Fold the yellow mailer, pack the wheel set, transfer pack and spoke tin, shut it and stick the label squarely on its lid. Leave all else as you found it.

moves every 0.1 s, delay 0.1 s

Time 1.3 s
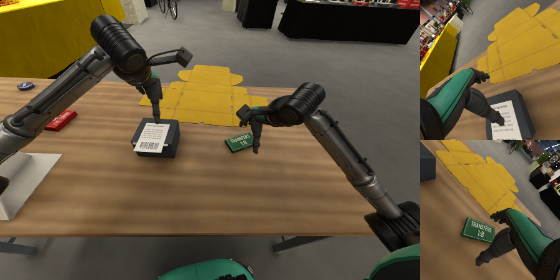C548 R536587334501600500481500598096t515488623i521606624m504606625r487607622l472604602e600579265 L463569344500600500519500402096t515512623i521394624m504394625r487393622l472396602e408556269 E489535

hold
E509499
E533496
E566492
E599488
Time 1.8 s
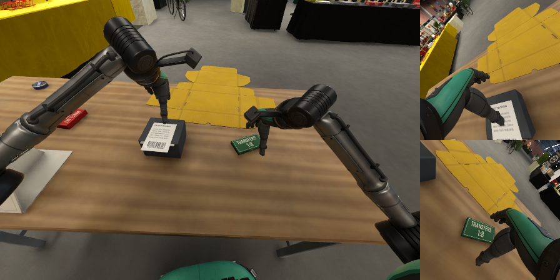C548 R544587331501600500488500599096t515488623i521606624m504606625r487607622l472604602e602579257 L472569347500600500512500401096t515512623i521394624m504394625r487393622l472396602e412556276 E493534

E622486
E631485
E625485
E604487
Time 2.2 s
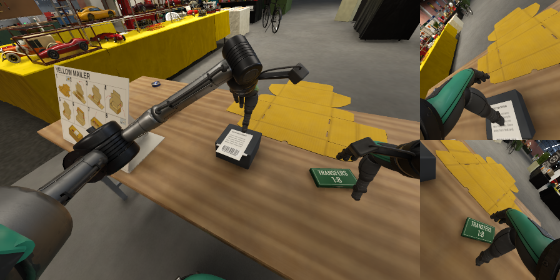C542 R592589291501600500543500590096t515488623i521606624m504606625r487607622l472604602e603581197 L540571342500600500457500410096t515512623i521394624m504394625r487393622l472396602e451558314 E526530

E570491
hold
hold
hold
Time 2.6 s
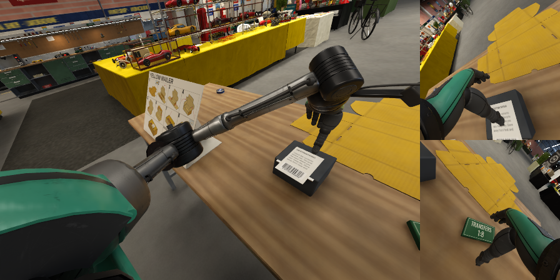C539 R604590267501600500563500578096t515488623i521606624m504606625r487607622l472604602e593583174 L565572329500600500437500422096t515512623i521394624m504394625r487393622l472396602e472559323 E540529

hold
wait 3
E494501
E476501
E450502
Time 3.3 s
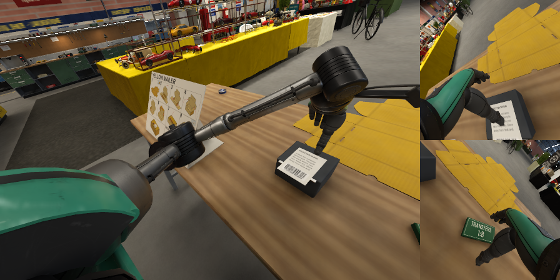C539 R604590268501600500562500578096t515488623i521606624m504606625r487607622l472604602e593583174 L565572330500600500438500422096t515512623i521394624m504394625r487393622l472396602e472559323 E539529

E420502
E392503
E368503
E349504
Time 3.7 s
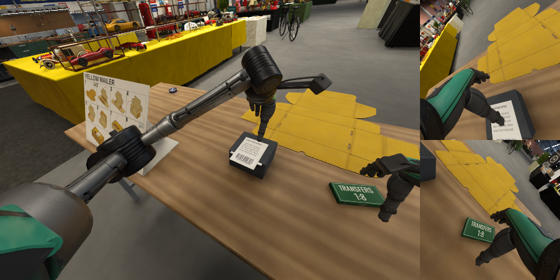C542 R584589301501600500532500595096t515488623i521606624m504606625r487607622l472604602e605582209 L526571346500600500468500405096t515512623i521394624m504394625r487393622l472396602e441558308 E519529

E337505
E332505
E333505
E342504
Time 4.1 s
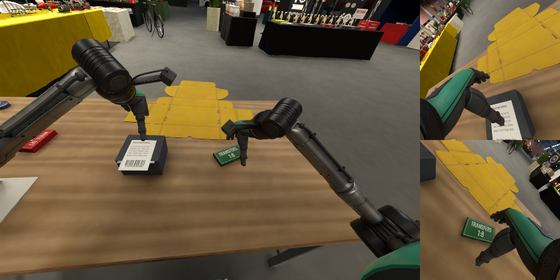C543 R518589338501600500465500594096t515488623i521606624m504606625r487607622l472604602e592581280 L444571336500600500535500406096t515512623i521394624m504394625r487393622l472396602e403557253 E479530

E357504
E378503
E404503
E435502
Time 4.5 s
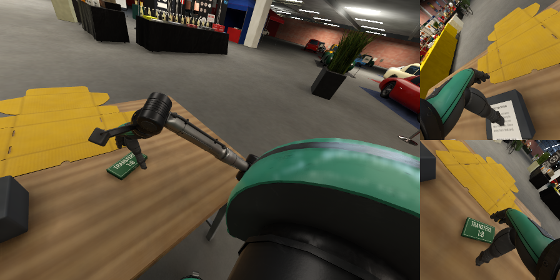C538 R452591329500600501418500557096t515488623i521606624m504606625r487607622l472604602e546583323 L392572285500600500582500443096t515512623i521394624m504394625r487393622l472396602e405559193 E444531

hold
hold
hold
hold
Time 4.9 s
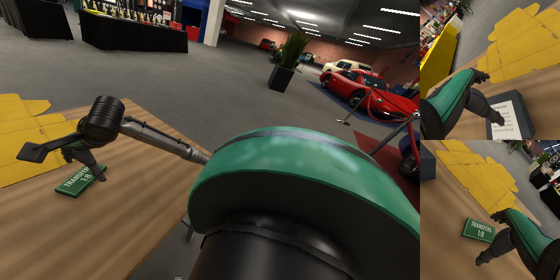C536 R435591319500600501409500542096t515488623i521606624m504606625r487607622l472604602e529584330 L384573266500600500591500458096t515512623i521394624m504394625r487393622l472396602e413560177 E434532

hold
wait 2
R491487507499497497500 L504498498500508500500
R482473514498494494500 L508497496500515500500
R477467516497493493500 L509497495500518500500
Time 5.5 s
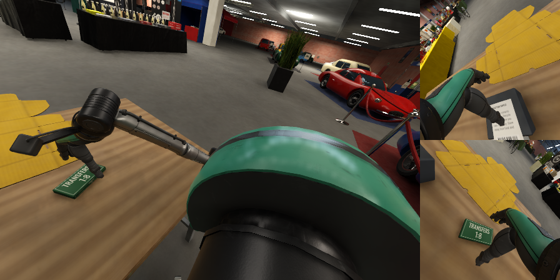C536 R433588321503600500408503540096t515488623i521606624m504606625r487607622l472604602e526583331 L385573265500600500587500451096t515512623i521394624m504394625r487393622l472396602e413560176 E434532

R478468516497492493500 L509497495500519500500
R479467517497492493500e463474507 L509496495500519500500
R480469515498493494500e470469509 L510496495500518500500
R488481509499496497500e484478507 L509496495500518499500
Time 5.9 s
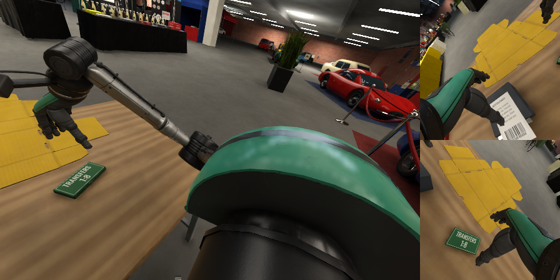C536 R423573329516599496405516527096t515488623i521606624m504606625r487607622l472604602e505570335 L390571263500600500568500427096t515512623i521394624m504394625r487393622l472396602e413561169 E434532

R496494503 L509496495500518499500
R500499501 L510496495500518500500
L510496495500518500500
L509497495499518499500
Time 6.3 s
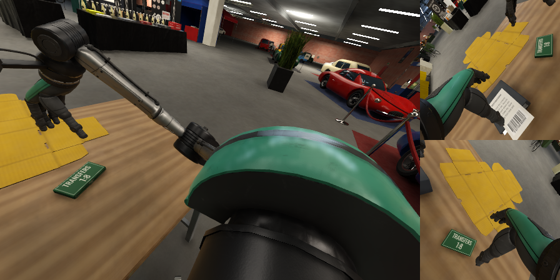C536 R422571330517599496405517526096t515488623i521606624m504606625r487607622l472604602e504568336 L393570261500600500548500412096t515512623i521394624m504394625r487393622l472396602e414561165 E434532

L508497495499518500500
L509497495500518500500
L510496495500518499500
L509496495500518499500
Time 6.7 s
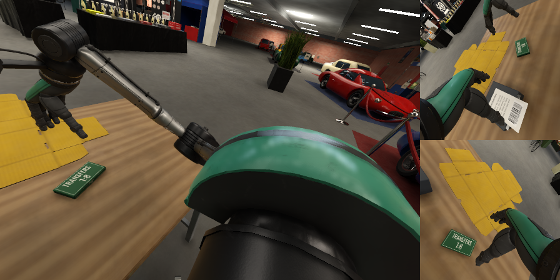C536 R422571330516599496405517526096t515488623i521606624m504606625r487607622l472604602e504568336 L398568259500600499519499402096t515512623i521394624m504394625r487393622l472396602e414561163 E434532

L509496495500518500500
L509497495500518500500
L509496495499518500500
L510496496499518500500
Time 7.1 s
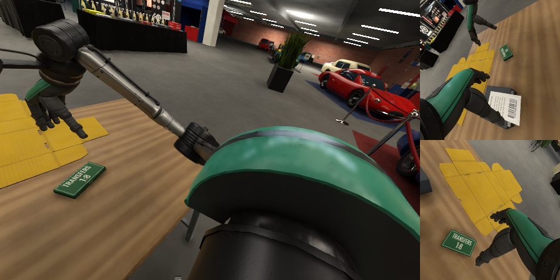C536 R422571330516599496405517526096t515488623i521606624m504606625r487607622l472604602e504568336 L401567257499600499495499400096t515512623i521394624m504394625r487393622l472396602e414561163 E434532

L510496496500519500500
L509497495500518499500
L509497494499518499500
L509496495500518500500
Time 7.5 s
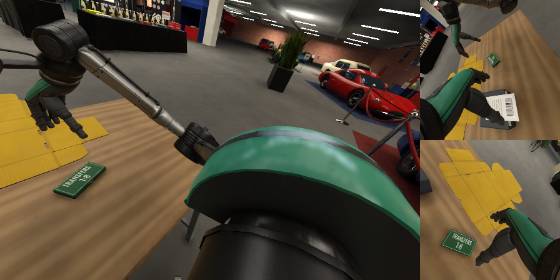C536 R422571330516599496405517526096t515488623i521606624m504606625r487607622l472604602e504568336 L405566255499600499468499405096t515512623i521394624m504394625r487393622l472396602e414561165 E434532

L509496496500517500500
L506498497499510500500
hold
hold
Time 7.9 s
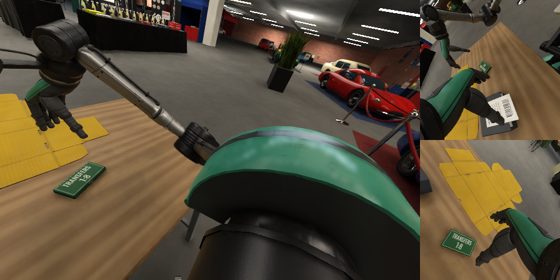C536 R422571330516599496405517526096t515488623i521606624m504606625r487607622l472604602e504568335 L408565253499600498450498414096t515512623i521394624m504394625r487393622l472396602e413560167 E434532

hold
B499499498
B497494492
L501499501500501500500 B495488484
B492482475
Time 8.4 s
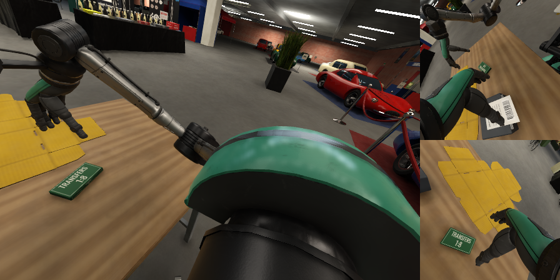C536 R422571330517599496405517526096t515488623i521606624m504606625r487607622l472604602e505568336 L408565253499600499449499414096t515512623i521394624m504394625r487393622l472396602e414560168 E434532

R502500502499500500500 L502499503500500500500 B489476466
R502500501 B486470458
B483465452
B480462446
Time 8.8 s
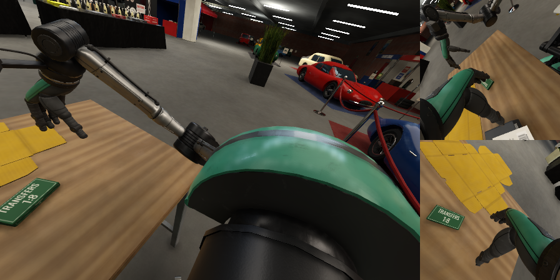C536 R422571330517598495405517526096t515488623i521606624m504606625r487607622l472604602e501568334 L408565253500600499449499414096t515512623i521394624m504394625r487393622l472396602e413560164 E434532

B478458440
B477455435
B476453432
B475451430
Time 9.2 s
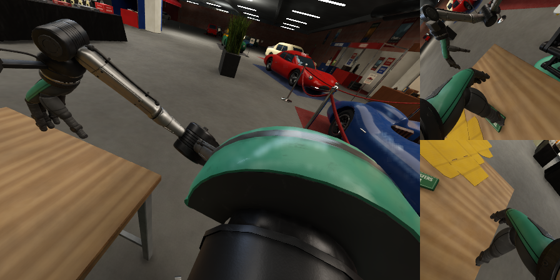C536 R422571330517598495405517526096t515488623i521606624m504606625r487607622l472604602e499568333 L408565253499600499449499414096t515512623i521394624m504394625r487393622l472396602e413560163 E434532

B474450428
B473450428
B474451429
B475452431
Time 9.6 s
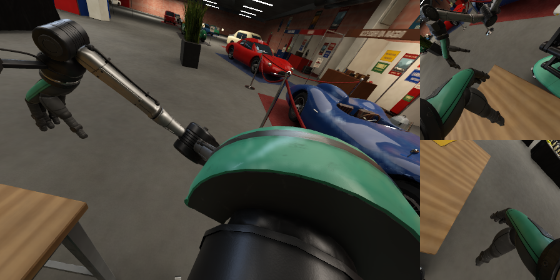C536 R422571329517598495405517526096t515488623i521606624m504606625r487607622l472604602e499568333 L408565253499600499449498414096t515512623i521394624m504394625r487393622l472396602e412560162 E434532

B477454434
B478457439
B480460444
B482464449
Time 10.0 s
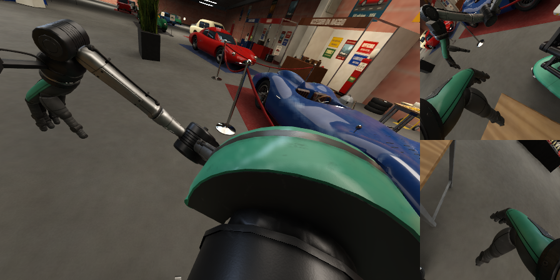C536 R422571329516598495405517526096t515488623i521606624m504606625r487607622l472604602e500568333 L408565253499600498449498414096t515512623i521394624m504394625r487393622l472396602e412560163 E434532

B485469456
B488475464
B491481472
B494486480
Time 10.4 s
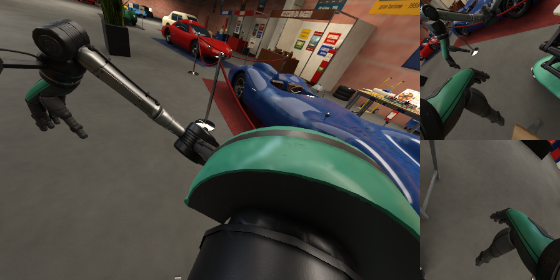C536 R421571329516599495405517526096t515488623i521606624m504606625r487607622l472604602e501568334 L408565253499600498449498414096t515512623i521394624m504394625r487393622l472396602e412560165 E434532

B497492489
hold
hold
hold
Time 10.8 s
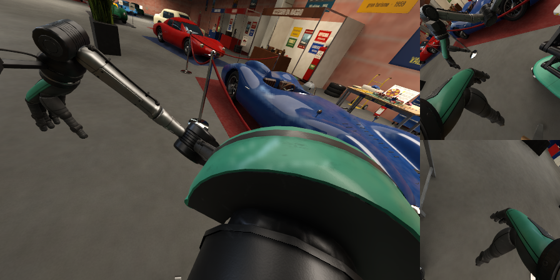C536 R422571330516599495405517526096t515488623i521606624m504606625r487607622l472604602e504568335 L408565253499600499449498414096t515512623i521394624m504394625r487393622l472396602e413560167 E434532

hold
hold
hold
hold
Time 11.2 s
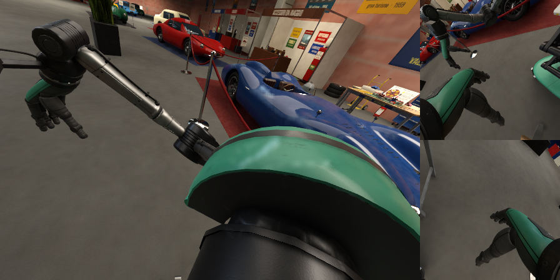C536 R422571330517599495405517526096t515488623i521606624m504606625r487607622l472604602e504568335 L408565253499600499449499414096t515512623i521394624m504394625r487393622l472396602e413560167 E434532

hold
hold
B501498501
B503496503
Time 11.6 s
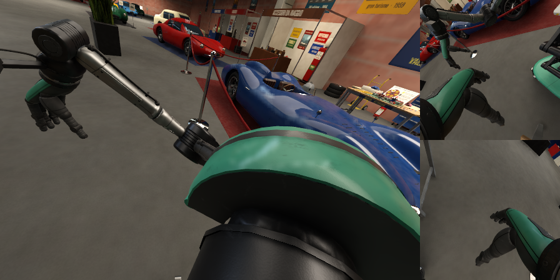C536 R422571330517599495405517526096t515488623i521606624m504606625r487607622l472604602e504568335 L408565253499600499449499414096t515512623i521394624m504394625r487393622l472396602e413560167 E434532

B505494506
B507492507
B509489509
B510487511
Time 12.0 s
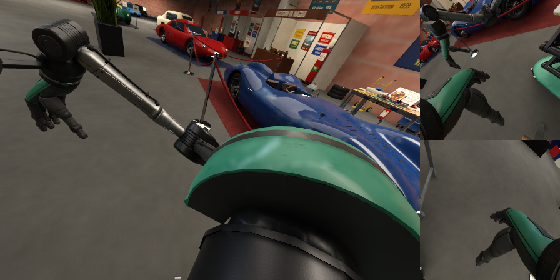C536 R422571330517599495405517526096t515488623i521606624m504606625r487607622l472604602e505568335 L408565253499600499449499414096t515512623i521394624m504394625r487393622l472396602e413560167 E434532

B511486513
B513484514
B515481516
B517479518
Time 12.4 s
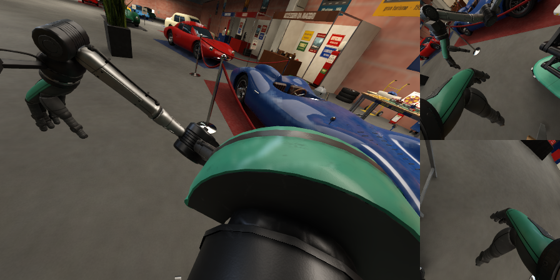C536 R422571330516599495405517526096t515488623i521606624m504606625r487607622l472604602e505568335 L408565253499600499449499414096t515512623i521394624m504394625r487393622l472396602e413560167 E434532

B519478520
B520476521
B521474523
B523472525
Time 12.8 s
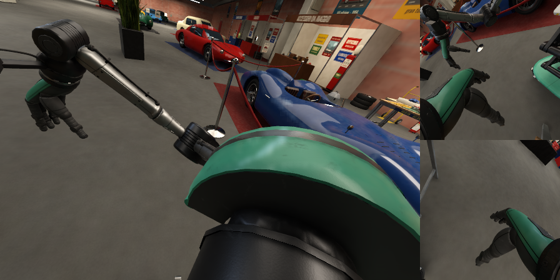C536 R422571330517599495405517526096t515488623i521606624m504606625r487607622l472604602e505568334 L408565253499600499449499414096t515512623i521394624m504394625r487393622l472396602e413560167 E434532

B525470526
B526468527
B527467529
B529465531
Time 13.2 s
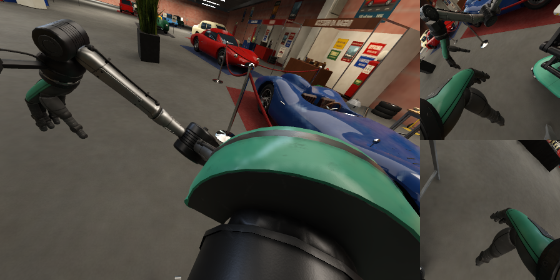C536 R422571330517599495405517526096t515488623i521606624m504606625r487607622l472604602e504568335 L408565253499600499449499414096t515512623i521394624m504394625r487393622l472396602e413560167 E434532

B530464532
B531463533
B533461534
B534460535
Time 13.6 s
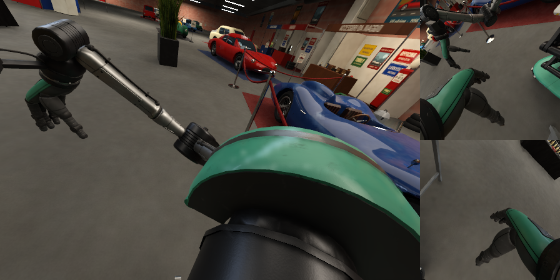C536 R422571330517599495405517526096t515488623i521606624m504606625r487607622l472604602e506568333 L408565253499600499449499414096t515512623i521394624m504394625r487393622l472396602e413560166 E434532

B535459537
B536457538
B537456539
B537455539
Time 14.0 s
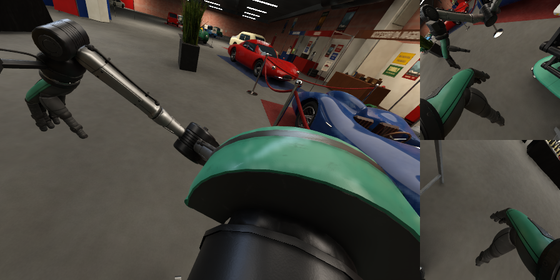C536 R422571330517599495405517526096t515488623i521606624m504606625r487607622l472604602e504568336 L408565253499600499449499414096t515512623i521394624m504394625r487393622l472396602e413560167 E434532

B538455540
B539454541
B540453542
B541452543
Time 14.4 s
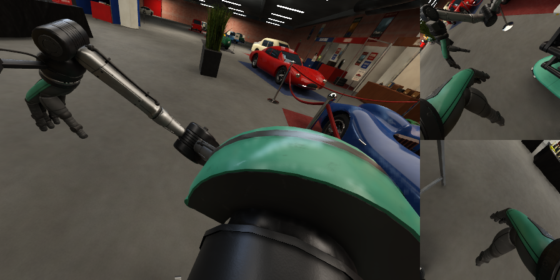C536 R422571330517599495405517526096t515488623i521606624m504606625r487607622l472604602e506568333 L408565253499600499449499414096t515512623i521394624m504394625r487393622l472396602e413560166 E434532

B542452543
B542451543
B542451544
B542450544
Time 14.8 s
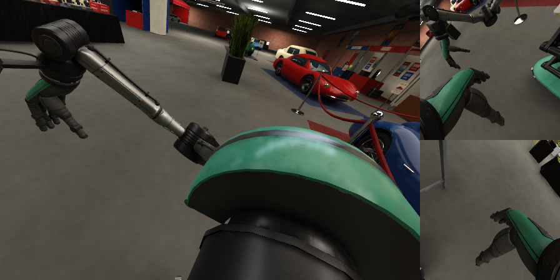C536 R422571330517599495405517526096t515488623i521606624m504606625r487607622l472604602e507568332 L408565253499600499449499414096t515512623i521394624m504394625r487393622l472396602e413560166 E434532

B542450544
B543450545
B543450545
B543450544
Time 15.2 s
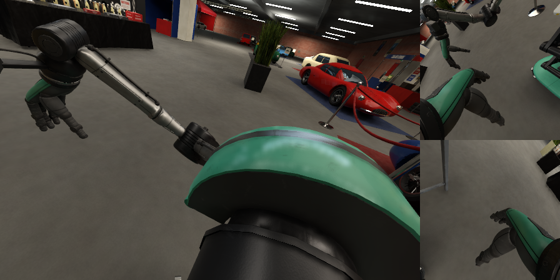C536 R421571330516599495405517526096t515488623i521606624m504606625r487607622l472604602e507568332 L408565253499600499449499414096t515512623i521394624m504394625r487393622l472396602e413560166 E434532

B542450544
B542450545
B542450544
B542451544
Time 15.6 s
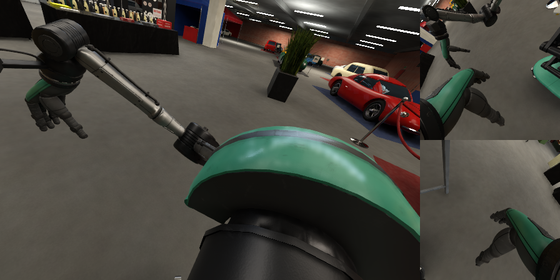C536 R422571330517599495405517526096t515488623i521606624m504606625r487607622l472604602e507568332 L408565253499600499449499414096t515512623i521394624m504394625r487393622l472396602e413560166 E434532

B542452543
B541452543
B541452542
B540453542
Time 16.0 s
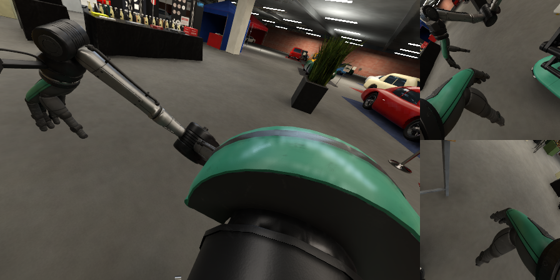C536 R422571330517598495405517526096t515488623i521606624m504606625r487607622l472604602e504568335 L408565253499600499449499414096t515512623i521394624m504394625r487393622l472396602e413560167 E434532

B539454541
B538455540
B538455539
B537456539
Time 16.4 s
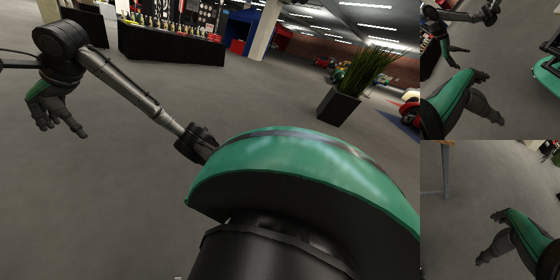C536 R422571330517599495405517526096t515488623i521606624m504606625r487607622l472604602e506568333 L408565253499600499449499414096t515512623i521394624m504394625r487393622l472396602e413560166 E434532

B535458538
B534459536
B534460535
B533461534
